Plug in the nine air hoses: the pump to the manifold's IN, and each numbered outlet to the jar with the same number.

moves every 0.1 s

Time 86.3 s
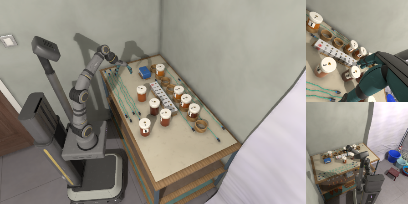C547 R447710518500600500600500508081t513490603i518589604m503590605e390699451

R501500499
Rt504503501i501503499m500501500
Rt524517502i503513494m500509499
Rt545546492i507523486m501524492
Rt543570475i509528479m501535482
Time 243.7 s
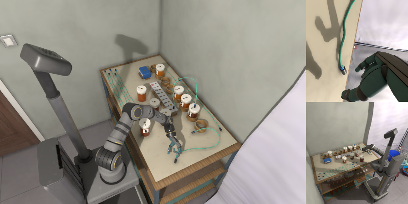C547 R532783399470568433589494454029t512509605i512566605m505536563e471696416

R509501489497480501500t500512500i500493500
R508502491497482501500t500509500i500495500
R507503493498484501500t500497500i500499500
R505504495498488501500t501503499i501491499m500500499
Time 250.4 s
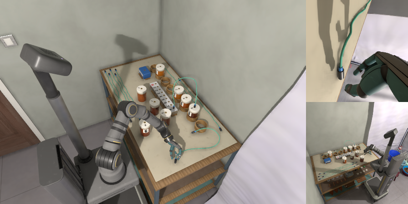C547 R534784395490564424598495483011t513522604i513555605m505536562e465693418

R502499509t501511497i502489497m500500499
Rt500497501i500504501m500500501
hold
hold
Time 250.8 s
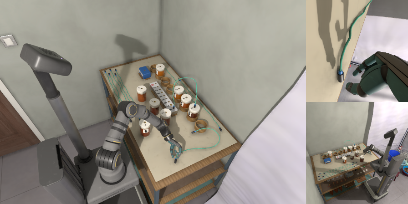C547 R535784396490564424598494483012t513522604i513556605m505536563e465694418

R498505501501498499500
R495511503501497499500t500499500
R495513503
R496511501
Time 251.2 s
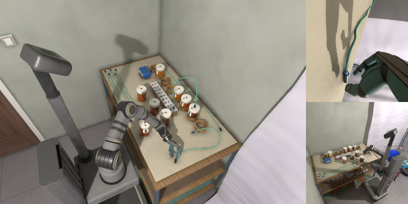C547 R533787397493564424599493485014t513521604i513557605m505536563e463695419

R496508500
R493506500
R493507501
R495508500
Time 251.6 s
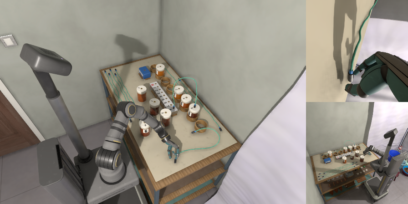C547 R531789398493564424599493485015t513521604i512560606m505536563e463697420

Ri500499500
R499506499
Rt500505500i501497500
hold
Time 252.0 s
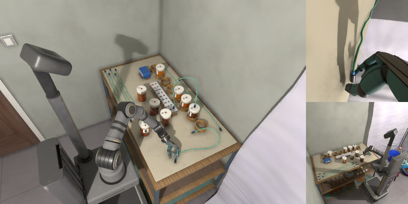C547 R531790398494564424599492486015t513522604i512562606m505536563e463698421

hold
Rt500504500
hold
Rt500503500
Rt500503500
Rt500503500
Rt499503500
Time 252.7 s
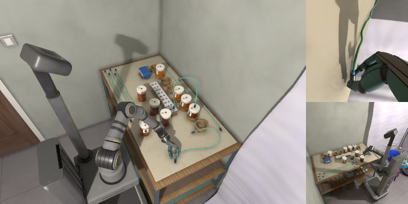C547 R531790398494564424599492486008t513529604i512562606m505536563e462698421

Rt499503500
Rt500503500
Rt500504500
Rt500504500
Rt500504500
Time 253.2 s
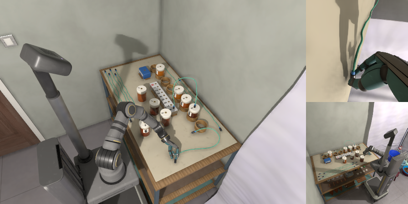C547 R531790398494564424599492486003t513534604i512562606m505536563e462698421

Rt500501500
Rt501505498i502490498m500500499
Rm500500498
Rm500500497
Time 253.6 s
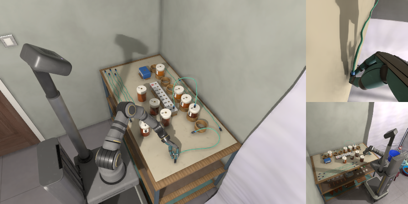C547 R531790398494564424599492486000t513538603i512561605m505536562e463698421

Ri502491499
Rt500502499i502490498m500500498
Rt500502499i502489498m500500498
Rt500502499i502488498
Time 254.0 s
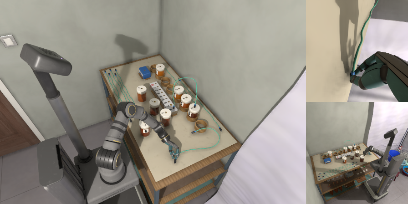C547 R532790398494564424599492486000t514541602i512560605m506537559e463698421

Rt500503499i502487498m500500498
Rt500503498i502487497
Rt500504498i502486497
Rt500502499
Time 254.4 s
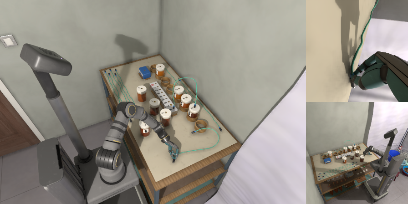C547 R531791398494564424599493485000t513542601i513554604m506536557e463698421

Rt500498501i501497500
Rm500500501
hold
hold
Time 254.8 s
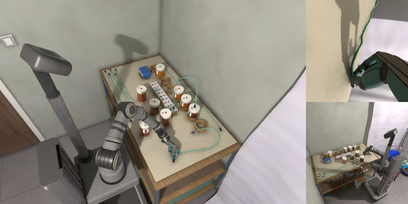C547 R531791398493564424599493485000t513541602i513555605m506536558e463698420

hold
Rm500500501
hold
hold
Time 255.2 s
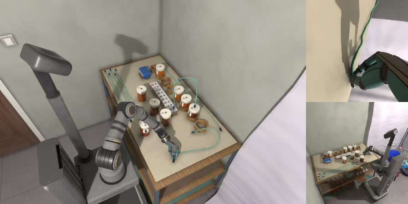C547 R531791398493564424599493485000t513540602i513555605m506536558e463698420

hold
hold
R500500499t500497501i501497499
R500499499500500500500t499487502i500502500m500500502
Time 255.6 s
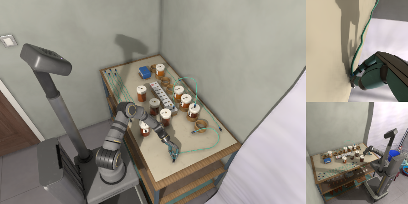C547 R531791398493564424599493485000t513539602i513555605m506536559e463698420

Rt500477503i500509501
R501499499t499476502i499510501m500501503
Ri500510501m500500502
R501498499i500504500
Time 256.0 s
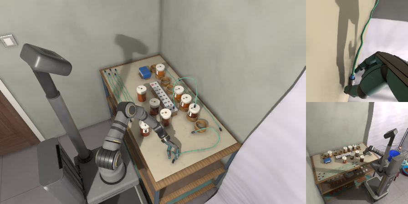C547 R531790398493564424599493485023t512516605i513566606m506537562e463698420

R501497499
R500494499
R500487500
R500481500
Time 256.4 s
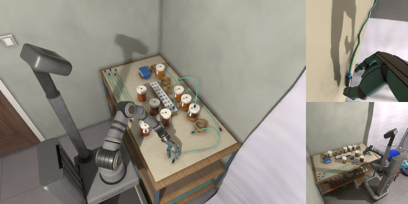C547 R531788398493564424599493485025t512514605i513566606m506536562e462696420

R500482499
R500488498
R500495498500500500500
hold
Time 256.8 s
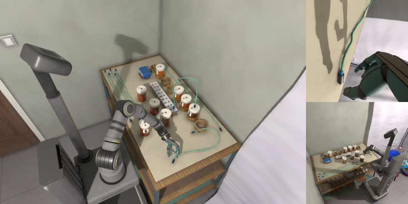C547 R531784398493565424599493486025t512514605i513566606m506536562e461692418

hold
R497499499500504500500t501504500i500497500
R493498500500507501500t501506500i500495500
R491499500500508501500i500495500
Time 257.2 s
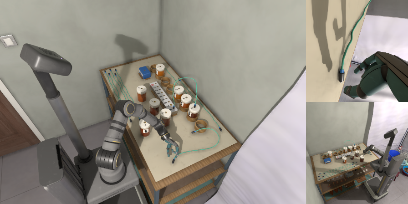C547 R529783398490564424598493481020t513517605i513562606m506536562e461692418

R492501500500507501500t500502500
Rt500507499i500493499
Rt500502500i500497500
Rt501508498i501491498
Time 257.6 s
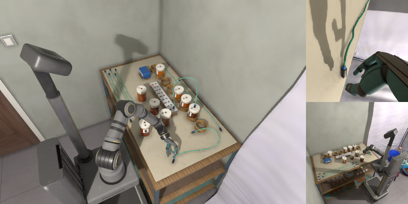C547 R528784398486564425597494476013t513522604i513557605m506536562e462692418

Rt500499500i500501500
hold
R501500500500501500500
R503501498500503500500
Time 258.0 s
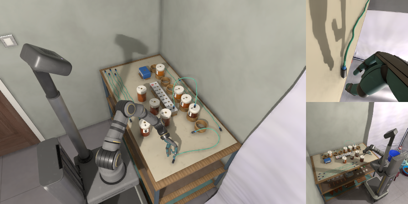C547 R528784398485564425597494476013t513521604i513558605m506536562e462693418

R506503497500506500500
R508506495500508501500
R508509496500509501500
R506512497500507500500
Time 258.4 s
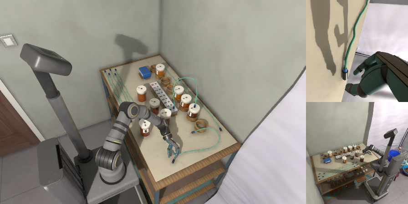C547 R530786397478564426594494467014t513521604i513558605m506536562e466696418

R503512498500504500500
R498509500
R494506501
R494506502
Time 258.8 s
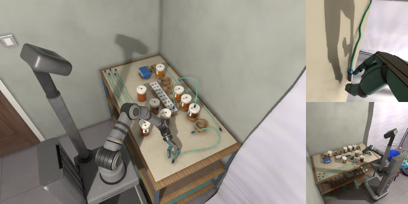C547 R529789397476564427593494465014t513521604i513559605m506536562e468699419

R496508501
R498508501
Ri501496500
Rt500504500i501499500
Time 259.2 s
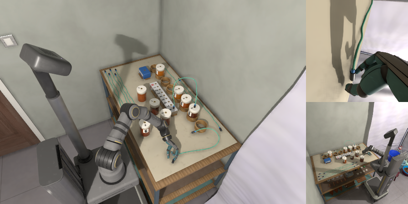C547 R528790397477564426593493465017t513521604i511564605m506536562e467700420

R499505499
Rt500504500
Rt500503500i502498500
Rt500503500i502499500
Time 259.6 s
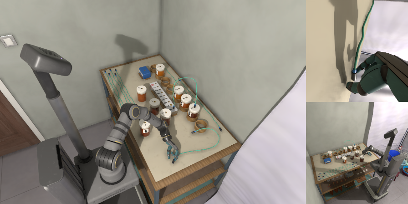C547 R528791397477564427593493465015t513525604i511569605m506536562e467700420

Ri502499500
Rt500503500i502499500
Ri500501500
Rt500503500
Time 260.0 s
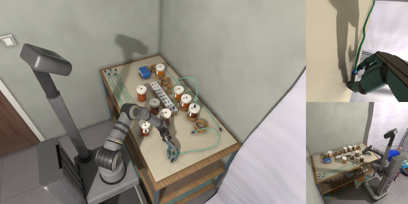C547 R528791397476564427593494465012t512528604i513568605m506536562e468700420

Rt500503500
Rt500503500
Rt500503500
Rt500503500
Rt500504500
hold
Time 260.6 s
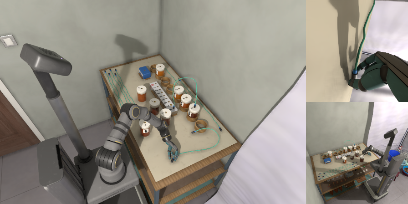C547 R528791397476564427593494465007t512533604i512568605m506536562e468700420

Rt500504500
Rt500501500i500499500
Rt501506497i501491499
Rt500501500i500498500
Rt500501500i500495500
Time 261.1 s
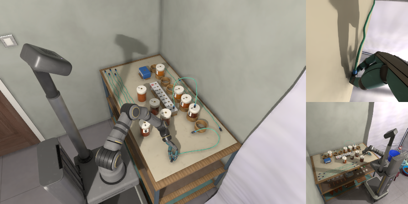C547 R528791397476564427593494465000t513538603i513563605m506536562e468700420

Ri500496500
hold
Ri500495500
Rt501507497i501493499
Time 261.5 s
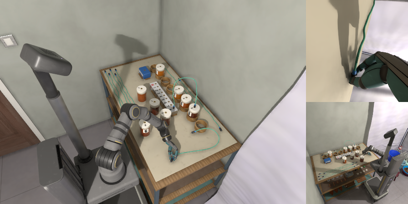C547 R528791397476564427593494465000t513536604i513561605m506536562e468700420

Rt502516493i502484496m500500498
Rt503524487i503477492m500500497
Rt503522488
Rt503522489i503477492m500500497
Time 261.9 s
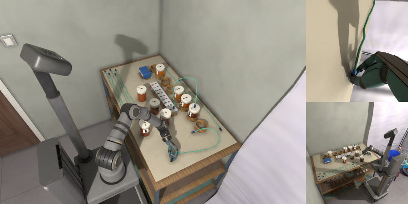C547 R528791397476564427593494465000t513539603i512559605m506536559e468700420

Rt503521489m500500497
hold
Rm500500497
hold
hold
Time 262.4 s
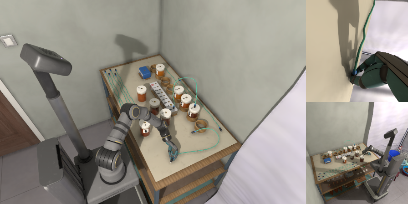C547 R528791397476564427593494465000t513539603i512559605m506536555e468700420

Rm500501498
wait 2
R500496500
R499490500
R498479501501500499500
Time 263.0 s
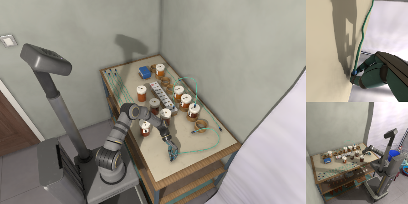C547 R528789398477564427593494465000t513539603i512559605m506537553e467699419

R496468503501501498500
R492457507502502496500
R487451511503503494500
R482449517504503491500
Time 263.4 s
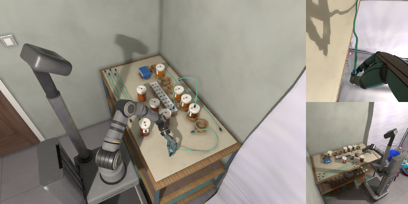C547 R525775401479568430592490463000t513539603i512559605m506537553e462689416

R477450521505504488500
R474453525506504486500
R472455526506504485500
R471457528506504484500
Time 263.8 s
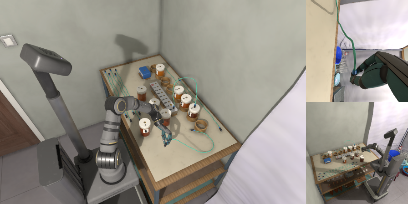C547 R516759409488576436588478458000t513539603i512559605m506537553e452678411

R470458528506504484500t502521489m500501499
R471458528506503483500
R474459524506503483500
R488463509506503484500
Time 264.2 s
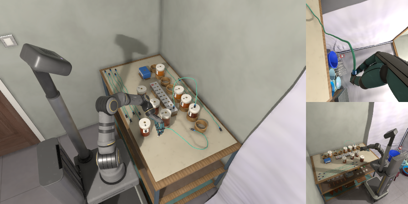C547 R506745419502582442580465452000t512539603i512559605m506538553e443672406

R503469492507504486500
R516477479507504489500
R519485476506503492500
R513492483
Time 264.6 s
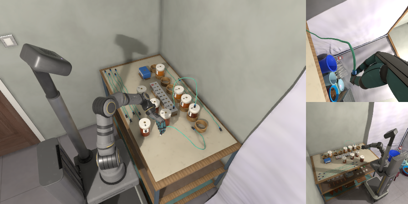C547 R511737413510585449573459446000t512539603i512559605m506538553e442667399

R507496491
hold
R501500500500500500500
hold
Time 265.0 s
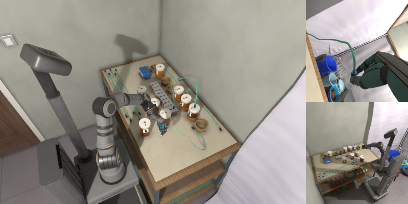C547 R512737412511586449573459445000t512539603i512559605m506538553e442666397

R501500499
hold
hold
hold
B500502500
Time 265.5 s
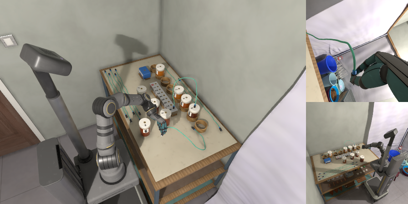C547 R512737412511586449573459445000t512539603i512559605m506538553e442666397

B500507500
B499516500
B499526500
B499537500
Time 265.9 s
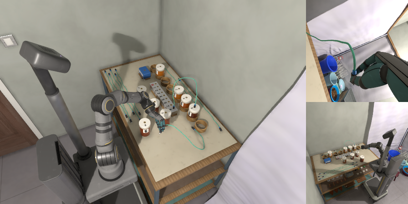C547 R508737418511586449573459445000t512539603i512559605m506538553e440666402

B499546501
B499554501
B499560500
B499566500
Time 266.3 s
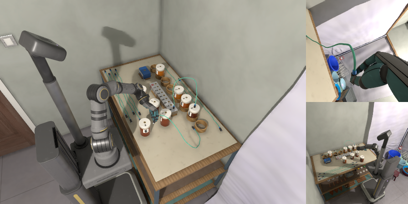C547 R499737438511586449573459445000t512539603i512559605m506538553e431666420

B498571500
B498574500
Rt502520490i504476492 B498576500
B498577500
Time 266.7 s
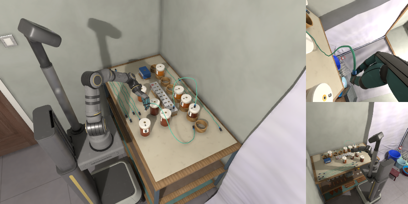C547 R485737464511586449573459446000t512539603i512559605m506538553e418666446

B498576500
B499573500
B499568500
Rt504522489i504478492 B499563500
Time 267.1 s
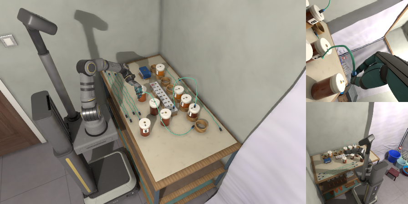C547 R472737490511586449573459446000t510538604i512558605m506538553e405666472

B499557500
B499549500
B499541500
B499531500
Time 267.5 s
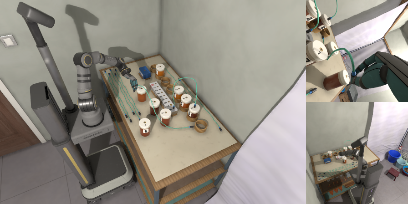C547 R464737506511586449573459446000t510539603i513558605m506538553e395666489

B499521500
B500511500
Rt506521489
hold
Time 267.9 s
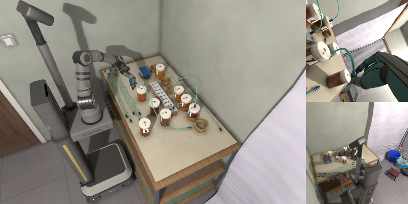C547 R462737510511586449573459446000t510539603i513558605m506538553e393666495

hold
hold
hold
hold
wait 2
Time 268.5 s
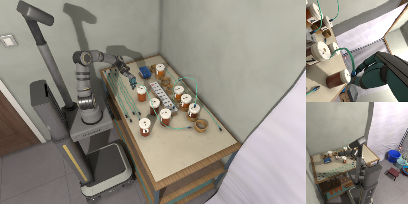C547 R462737510511586449573459446000t511539603i513558605m506538553e393666495

R507495489502501498500t507522489
R514490478505502496500
R524484463508504492500
R530481457511505490500
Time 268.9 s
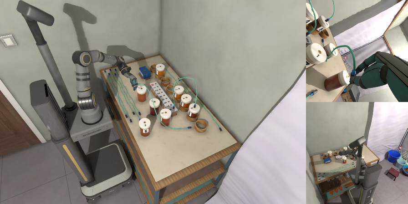C547 R466734504513587453570458442000t513538604i513558605m506538553e394663490

R536483468514506489500
R540487487517508490500
R543493507518509490500
R544496517518510490500
